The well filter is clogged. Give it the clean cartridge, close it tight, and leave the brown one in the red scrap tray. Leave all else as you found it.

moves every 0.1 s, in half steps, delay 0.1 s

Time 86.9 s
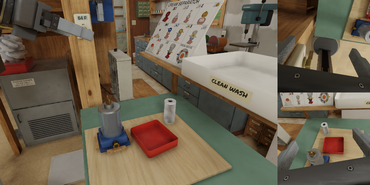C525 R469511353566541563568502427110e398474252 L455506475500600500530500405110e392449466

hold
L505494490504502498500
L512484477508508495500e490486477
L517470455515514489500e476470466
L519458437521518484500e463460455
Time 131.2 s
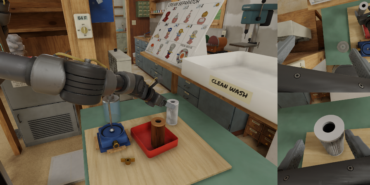C525 R538604431571558541550500413082e469539346 L464483454539586533504534406110e378432454

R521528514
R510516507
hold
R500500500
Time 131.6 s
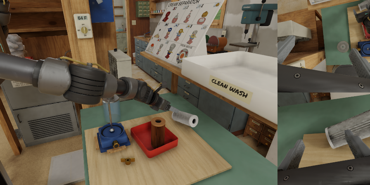C525 R543610434571558541550500413082e466543354 L464483454539586533504534406110e378432454

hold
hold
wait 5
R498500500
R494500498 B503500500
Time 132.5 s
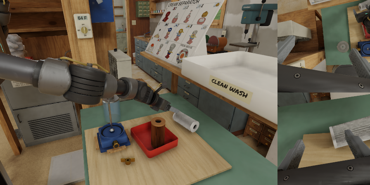C525 R543610434571558541550500413082e466543354 L464483454539586533504534406110e378432454

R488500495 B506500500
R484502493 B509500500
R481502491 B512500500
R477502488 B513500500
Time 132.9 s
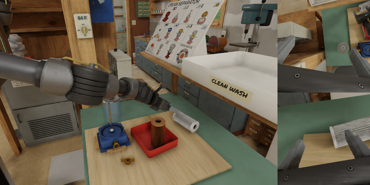C525 R543610434571558541550500413082e469543352 L466483455539586533504534406110e380432455

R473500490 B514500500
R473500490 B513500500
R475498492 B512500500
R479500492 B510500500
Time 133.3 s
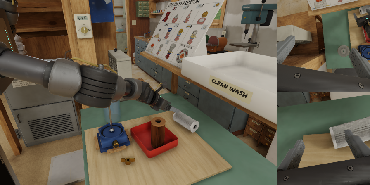C525 R543610434571558541550500413082e475543349 L472484458539586532504534406110e385432457

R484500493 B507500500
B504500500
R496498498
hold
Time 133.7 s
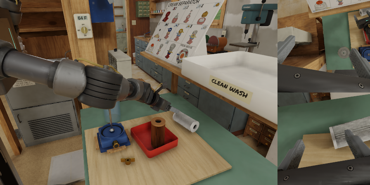C525 R544610434571558541550500413082e478543348 L475484459539586533504534406110e388432459

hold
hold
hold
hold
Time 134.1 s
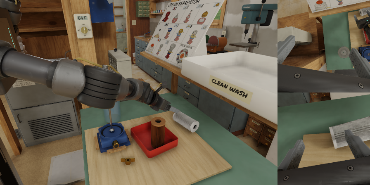C525 R543610434571558541550500413082e478543348 L474483459539586533504534406110e388432459

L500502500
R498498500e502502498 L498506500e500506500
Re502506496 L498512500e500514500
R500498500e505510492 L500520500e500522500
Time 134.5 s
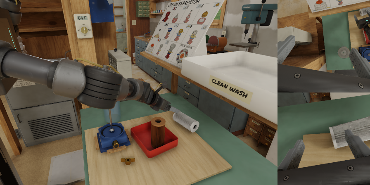C525 R543610434571558541550500413082e478543348 L474484459539586533504534406110e388432459

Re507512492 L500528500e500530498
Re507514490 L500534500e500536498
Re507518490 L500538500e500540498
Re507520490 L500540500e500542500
